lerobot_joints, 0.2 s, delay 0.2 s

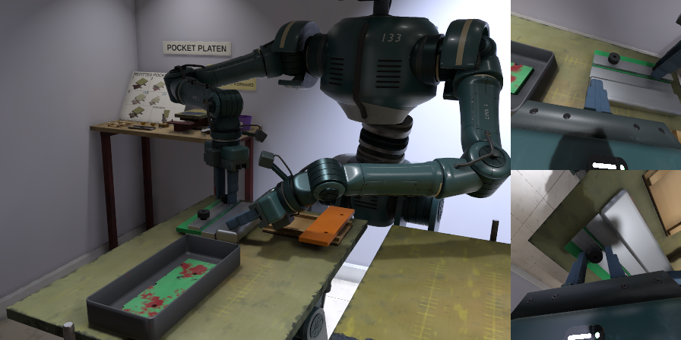R joints 67 51 -80 114 73 -88 81, 400 -199 921, 0 0 -100, 32 95 0, 34. L joints 50 17 -64 77 -94 41 -45, 522 -92 919, 18 -83 -52, -98 -20 -2, 0. Torso joints 447. Base. Camera 1254 423 1271, -81 -52 -26, -54 84 1
{"right_j1.pos": 66.7, "right_j2.pos": 50.7, "right_j3.pos": -80.0, "right_j4.pos": 114.0, "right_j5.pos": 73.5, "right_j6.pos": -88.3, "right_j7.pos": 80.8, "right_grip.pos": 31, "left_j1.pos": 49.6, "left_j2.pos": 17.3, "left_j3.pos": -64.4, "left_j4.pos": 77.4, "left_j5.pos": -93.7, "left_j6.pos": 41.2, "left_j7.pos": -44.6, "left_grip.pos": 0, "t1.pos": 446.9, "forward.pos": 0.0, "left.pos": 0.0, "turn_left.pos": 0.0}

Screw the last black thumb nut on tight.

{"right_j1.pos": 69.2, "right_j2.pos": 50.8, "right_j3.pos": -83.0, "right_j4.pos": 113.6, "right_j5.pos": 74.5, "right_j6.pos": -86.6, "right_j7.pos": 26.0, "right_grip.pos": 31, "left_j1.pos": 49.4, "left_j2.pos": 16.5, "left_j3.pos": -65.8, "left_j4.pos": 74.9, "left_j5.pos": -94.6, "left_j6.pos": 42.4, "left_j7.pos": -44.6, "left_grip.pos": 0, "t1.pos": 445.9, "forward.pos": 0.1, "left.pos": 0.0, "turn_left.pos": 0.0}
